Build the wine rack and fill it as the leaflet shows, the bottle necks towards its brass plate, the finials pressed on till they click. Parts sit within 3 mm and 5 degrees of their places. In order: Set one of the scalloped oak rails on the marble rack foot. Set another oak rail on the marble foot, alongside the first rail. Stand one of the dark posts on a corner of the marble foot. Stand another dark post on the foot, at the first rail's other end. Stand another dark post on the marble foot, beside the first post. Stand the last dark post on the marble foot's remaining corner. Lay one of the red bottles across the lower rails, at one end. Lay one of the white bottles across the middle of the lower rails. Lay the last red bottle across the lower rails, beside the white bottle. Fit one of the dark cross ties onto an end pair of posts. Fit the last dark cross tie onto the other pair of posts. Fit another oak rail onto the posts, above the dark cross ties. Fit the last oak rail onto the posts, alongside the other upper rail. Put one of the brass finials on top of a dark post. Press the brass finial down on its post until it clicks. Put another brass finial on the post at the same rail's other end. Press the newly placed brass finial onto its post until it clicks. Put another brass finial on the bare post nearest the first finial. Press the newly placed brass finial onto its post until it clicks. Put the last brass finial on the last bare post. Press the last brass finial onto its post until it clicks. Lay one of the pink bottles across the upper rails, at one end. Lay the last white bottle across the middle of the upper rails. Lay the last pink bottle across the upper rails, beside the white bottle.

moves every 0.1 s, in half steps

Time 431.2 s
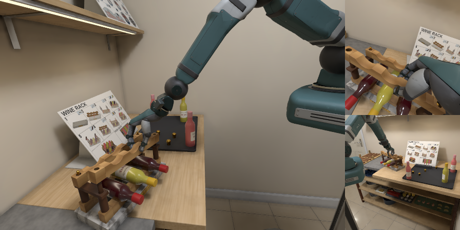C520 R468573377485592464410502544018t515530624i523563624m504563623e562460388

hold
R500500498t504533486i497477490
R500502498
R499512498
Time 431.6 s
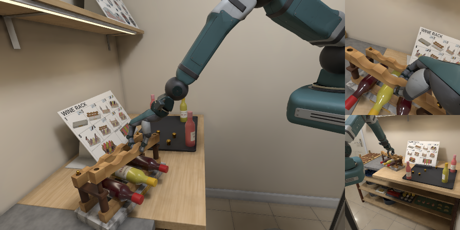C520 R468574377484592465410502544018t514530624i518563624m504563624e562460388

R499522496i502479491m501489496
R499528498
R500534498
R501534496t505535484m501490497
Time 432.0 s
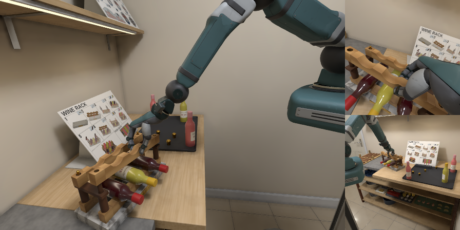C520 R467576377483592464410501544017t516530624i520562624m504562623e560462388

R501530496
hold
Rt503536483i499478491m500489496
hold
